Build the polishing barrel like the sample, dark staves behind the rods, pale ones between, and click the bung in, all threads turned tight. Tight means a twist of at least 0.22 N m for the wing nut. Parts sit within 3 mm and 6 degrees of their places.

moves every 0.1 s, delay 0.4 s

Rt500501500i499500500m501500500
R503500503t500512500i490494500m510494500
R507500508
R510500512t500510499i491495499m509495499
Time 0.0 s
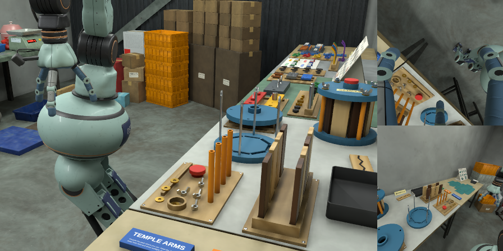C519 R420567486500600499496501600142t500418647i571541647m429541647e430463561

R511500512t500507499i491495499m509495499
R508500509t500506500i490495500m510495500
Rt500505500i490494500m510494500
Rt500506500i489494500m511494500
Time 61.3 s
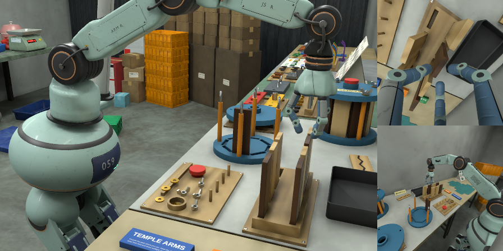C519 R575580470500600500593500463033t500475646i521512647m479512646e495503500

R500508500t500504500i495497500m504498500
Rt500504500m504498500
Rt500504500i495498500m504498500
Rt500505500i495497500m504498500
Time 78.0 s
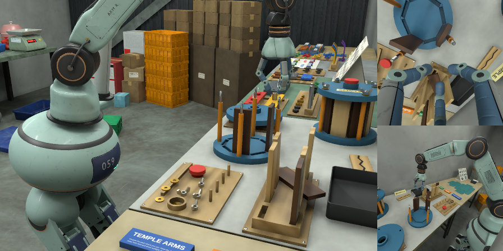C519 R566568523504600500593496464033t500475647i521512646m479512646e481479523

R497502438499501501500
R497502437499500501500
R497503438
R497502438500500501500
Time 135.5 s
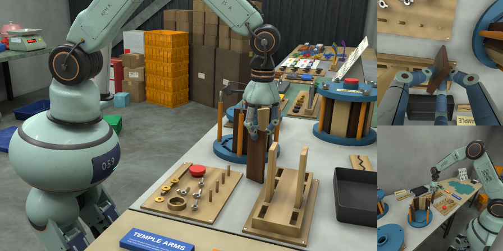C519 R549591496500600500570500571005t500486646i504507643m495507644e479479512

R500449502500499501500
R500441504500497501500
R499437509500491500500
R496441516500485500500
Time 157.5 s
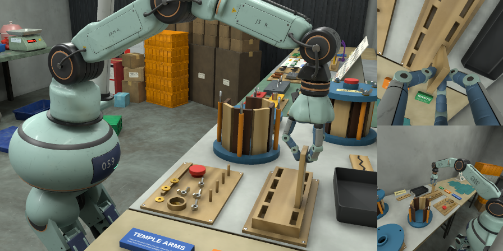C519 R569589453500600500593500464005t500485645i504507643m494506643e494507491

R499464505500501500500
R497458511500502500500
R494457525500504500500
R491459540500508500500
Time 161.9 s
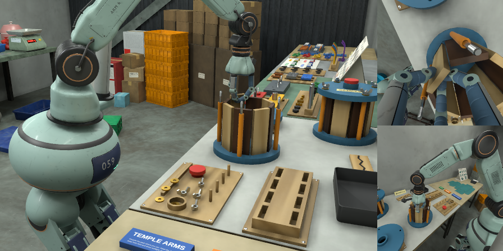C519 R543588568499600500542501409005t500485645i504507643m494506643e477477540

hold
hold
R500500500t500527483i473481474m527482475
Rt500510495i490493493m510493493
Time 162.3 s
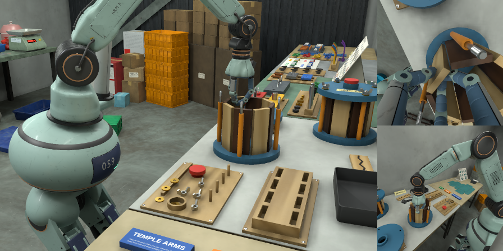C519 R543590568499600500542501409005t500485645i504507643m494506643e478478540

Rt500499500i501500500m499500500
Rt500497500i503501500m498501500
Rt500496500i504502500m496502500
Rt500494500i509503501m492503501
Rt500494500i511503502m491503502
Rt500498500i509502502
Rt500501501m495501502
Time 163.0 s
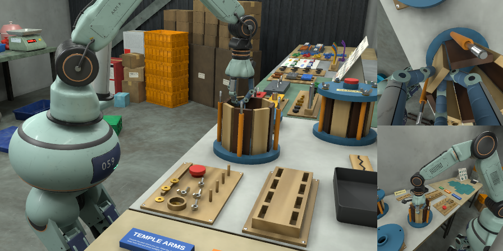C519 R543590568499600500542501409012t500481646i507508644m492508644e478478540

hold
Ri502500501
hold
hold
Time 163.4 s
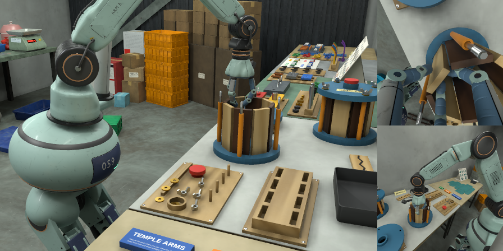C519 R543590568499600500542501409026t500477646i517511646m483511646e478478540

hold
hold
hold
hold
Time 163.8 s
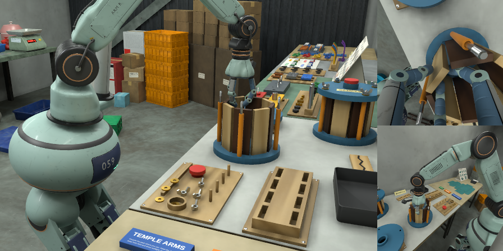C519 R543590568499600500542501409028t500478647i519511647m482511646e478478540

hold
hold
hold
hold
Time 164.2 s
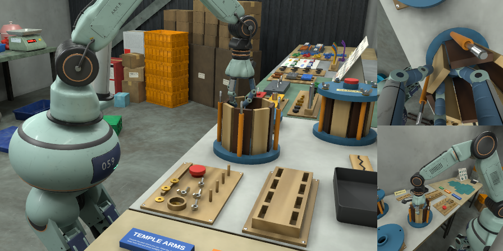C519 R543590568499600500542501409028t500478647i519511647m482511646e478478540

hold
hold
R500493500
R500485500
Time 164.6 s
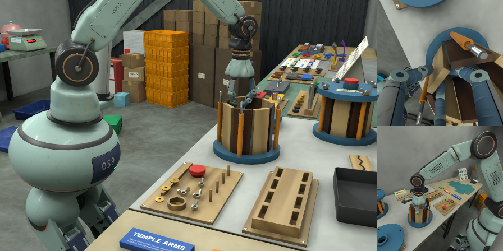C519 R543590568499600500542501409028t500478647i519511647m482511646e478478540

R501471502
R502462505500499500500
R505463512500496500500
R509473522500492500500t500495500i505503500m494503500
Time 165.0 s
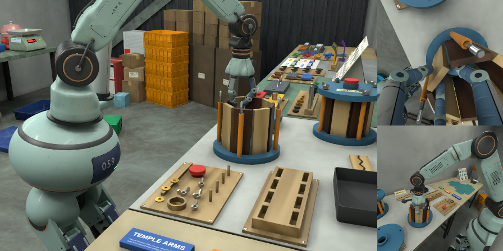C519 R543587568499600500542501409028t500478647i519511647m482511646e476477540

R515491534499489500500t500483500i515509500m484509500
R520508544500486500500t500478500i519511500m480511500
R522520549500484500500
R523524550500483500500
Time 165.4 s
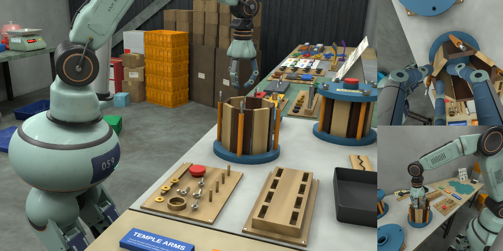C519 R544573571500600500546501411028t500478647i519511647m481511646e473474540

R523526552501483500500m497502500
R523527552501483500500
R522526551501483499500
R521525547501484499500
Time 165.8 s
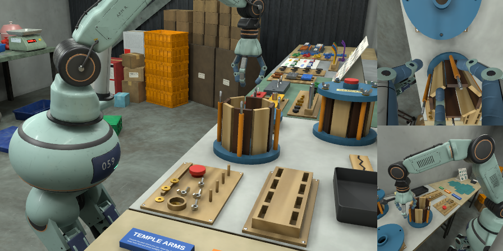C519 R554578593499600499566500425072t500456647i538522647m462522647e484487553

R516528536501488499500
R510530524501492499500
R505524511
R502517503
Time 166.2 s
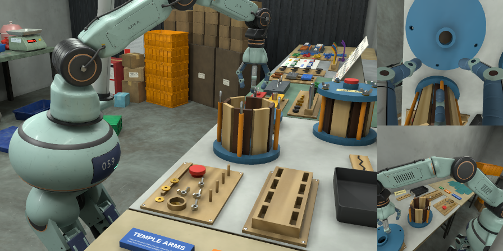C519 R562588612499600500581500442074t500455647i539522647m461522647e491502565

R501509500
hold
R500500500500500500500
hold
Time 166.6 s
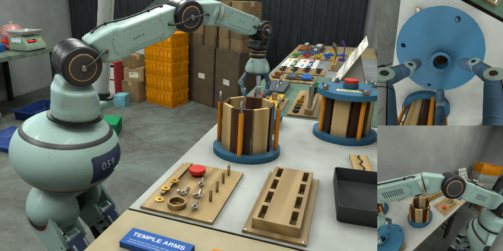C519 R566599621500600500587500450074t500455647i539522647m461522647e496519573

R500500500
R500501500t500501500i498499500m501499500
R500506501i499500500m501500500
R500512501
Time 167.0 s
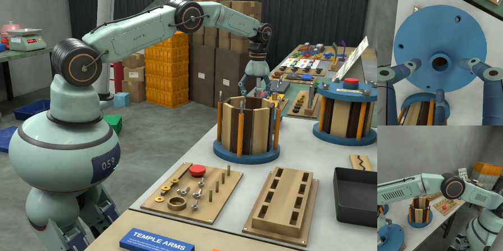C519 R566600621500600500587500450074t500455647i539522647m461522647e496520573

R501519501
R501524501t500505500i496497500m504497500
R500522501
R500515500t500505500i496497500m504497500
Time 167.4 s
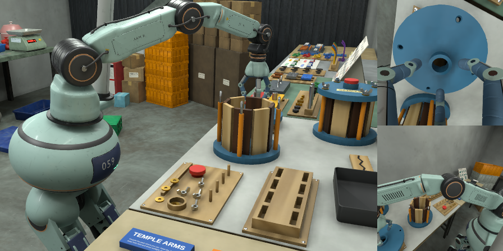C519 R566603621500600500587500450072t500456647i538522647m462522647e496522573

R500507500t500506500i495497500m505497500
R500502500t500506500i495497500m505498500
Rt500506500i495497500m505497500
Rt500506500i495497500m505497500
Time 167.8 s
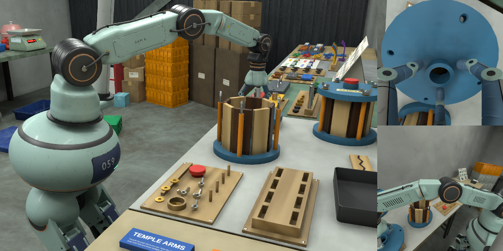C519 R567611622500600500587500450065t500460647i535520647m465520647e497525574

Rt500506500i495497500m505497500
Rt500501500i495497500m505497500
Rt500508497i491495497m509495497
Rt500523490i474485486m527485486
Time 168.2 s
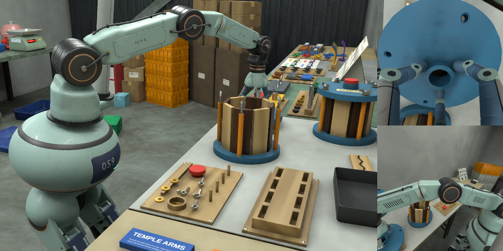C519 R567612622500600500587500450050t500467647i529516647m471517647e497526574

Rt500536481i460477471m540477471
Rt500539477i457475465m544475465
R500498500t500538478i458475466m543475466
R500493500
R500485500
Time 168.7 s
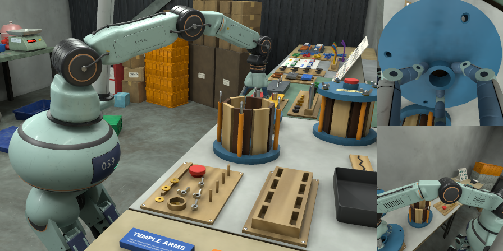C519 R567612622500600500586500450044t500470646i525515646m474515646e498526574

R501470500
R500457500
R499442497
R498435493
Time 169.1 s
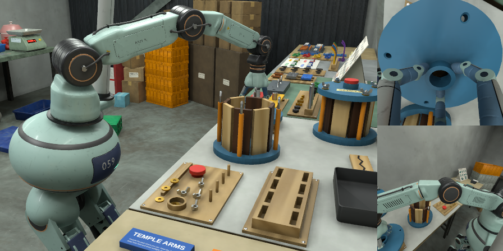C519 R567611622500600500586500450043t500471646i525515646m474516646e497526574

R496435485
R494441475
R491449463
R488458454
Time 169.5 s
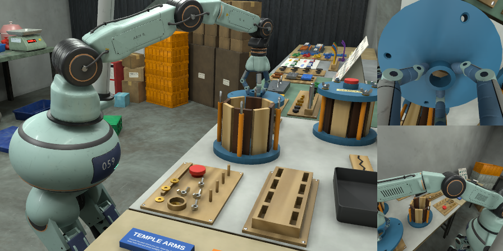C519 R567592621500600500587500450043t500471646i525515646m474516646e496519573

R486469446
R486479442500499500500
R486486439
R485489438
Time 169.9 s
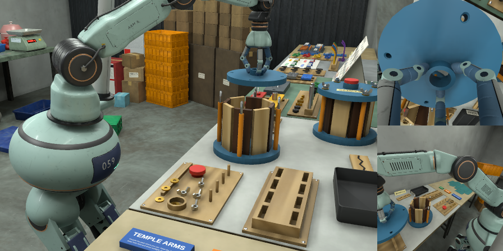C519 R564570609500600500587500450043t500471646i525515646m474516646e491501565

R484491438499500501500
R485491441
R487492446
R489495454
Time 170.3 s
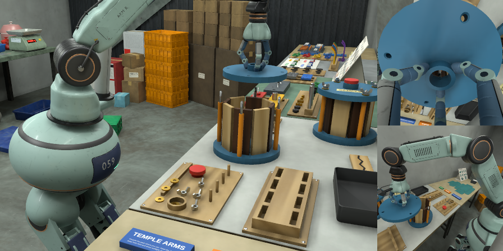C519 R558562583501600501587500451043t500471646i525515646m474516646e482483549

R492504468
R495513481
R498516493
R500513498
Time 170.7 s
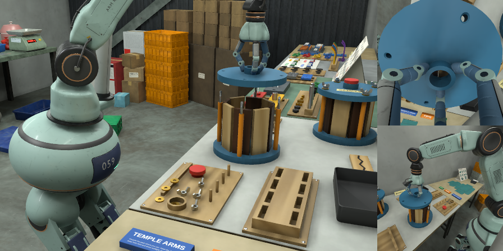C519 R551560557500600500587500451043t500471646i525515646m474516646e471472534

R500506500
hold
hold
hold
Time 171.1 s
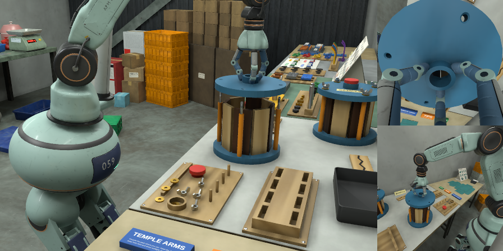C519 R550567552500600500587500451043t500471646i525515646m474516646e472472532

hold
R499498500500501499500
R498499501
R499500501500501500500
R499501500t500537479m542473466
R500503499
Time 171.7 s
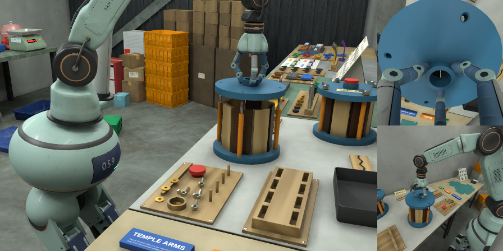C519 R550568552500600500587500451043t500471646i525515646m474516646e472472533

R499505500
R499507500
R499508500
R500510500
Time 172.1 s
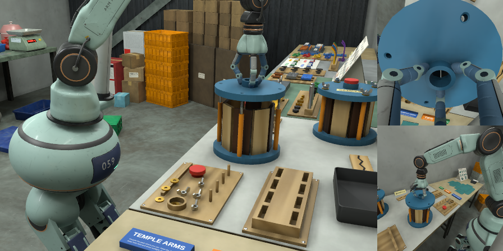C519 R550569552500600500586500450043t500471646i525515646m474515646e472473533

R500511500
R500509500
R499506500
R499505500
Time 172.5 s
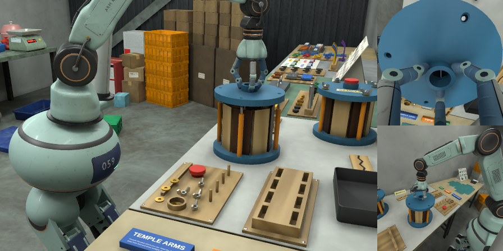C519 R550573552500600500586500450043t500471646i525515646m474515646e473473533

R499504500
hold
hold
R500500499t500529486i466479477m535478477
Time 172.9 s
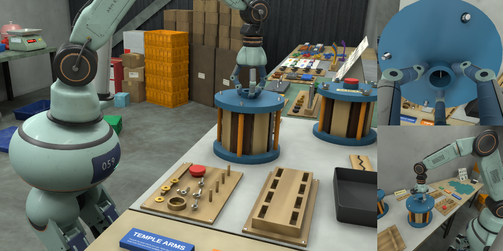C519 R550578552500600500586500450043t500471646i525515646m474515646e475475533

R500499499t500510497i487492495m513492495
Rt500499500i501500500m499500500
R500499500t500497500i502502500m497501500
Rt500496500i503502500m496502500
Rt500489500i509506500m491505500
Ri509505500
R499499500t500494500i506503500m495503500
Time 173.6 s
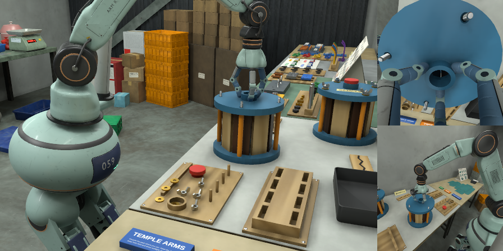C519 R550580552500600500586500450046t500469646i527515646m473516646e476475533

R499493500
R500486500
R500482500
R500482500
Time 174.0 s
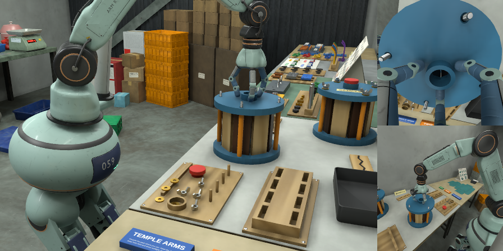C519 R550579552500600500586500450066t500458646i535521646m464520646e475475533

R500489500
R501496500
hold
R500500500
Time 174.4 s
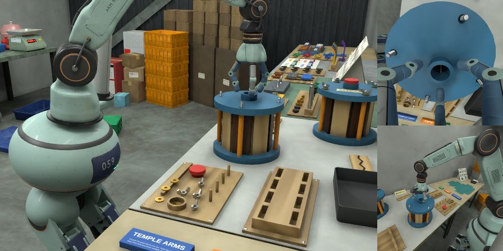C519 R549573552500600500586500450068t500458646i536521646m464521646e473473533

hold
Rt500495502i505503502m496503502
Rt500483503i515509503m485509503
Rt500473503i527515502m474515502
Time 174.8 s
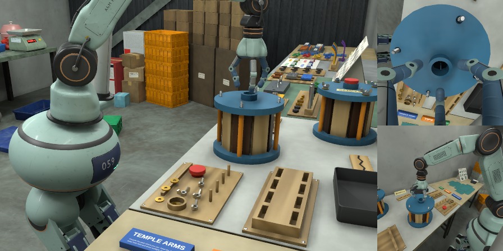C519 R550571552500600500586500450068t500458646i536521646m464521646e473473533

Rt500469499i529516498m471516498
Rt500480498i521512497m479512497
Rt500486497
hold
hold
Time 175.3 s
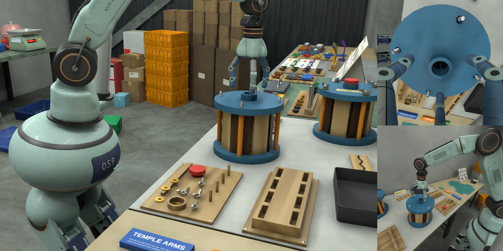C519 R550571552500600500586500450123t500431650i561535649m440535649e473473533

R499493500t500505500i496498500m504498500
R498486498t500513500i489494500m510494500
R493483491500498500500t500512500m510494500
R485485483500495500500t500509499i491495499m509495499
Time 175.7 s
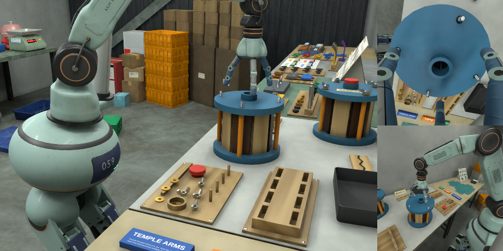C519 R550571552500600500586500450142t500417647i571541647m429541647e473473533

R476495473500492500500t500506499i491495499m509495499
R468507464500489500500t500505500i490494500m509495500
R463513458500487500500t500506500i489494500m510494500
R462515456500487501500t500507500i489494500m511494500
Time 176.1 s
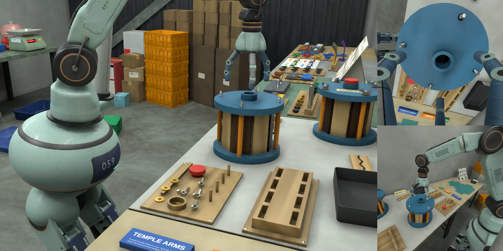C519 R547566549500600500588500452125t500430647i561535647m439535647e470471532

R461516454500487501500t500508500i490494500m510494500
R460516454500486501500t500508500i490494498m510494499
R460515455500486501500t500508500i490494494m510494495
R460515456499487500500t500508500i490494491m510494491
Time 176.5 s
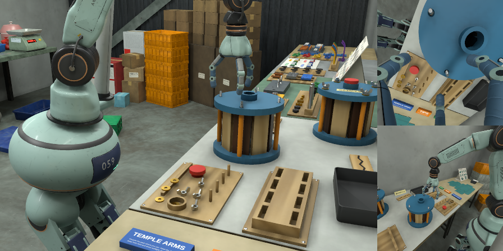C519 R531570531501600500595499469098t500438647i547527646m452528647e456464524

R460516455499487500500t500509500i488493488m512493487
R461518456500487501500t500511496i490494492m510494491
R464524458500487501500t500512492i492495495m508495495
R467533461499488501500t500512489i498499499m503498499
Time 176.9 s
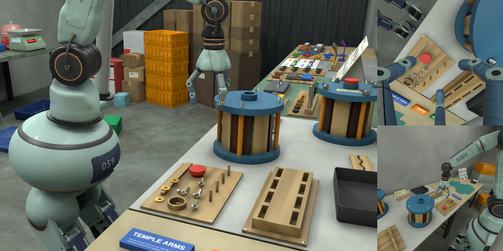C519 R516576514501600501599500487075t500447647i536521643m464521644e448461521

R474543469499491500500t500512490i498499500m503498500
R481551478499493500500t500510494i499499500m502499500
R489551487499496501500t500506499i496498498m504498498
R495547494t500505500i486492492m514492492
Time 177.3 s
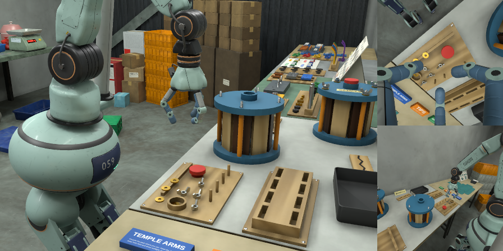C519 R500585495501600501600499506047t500462641i524514633m475514633e443460518

R498535498500499500500t500497500i499500500m500501500
R499521500t500500499i503502502m496502502
R500510500t500500499
R500503500t500502499
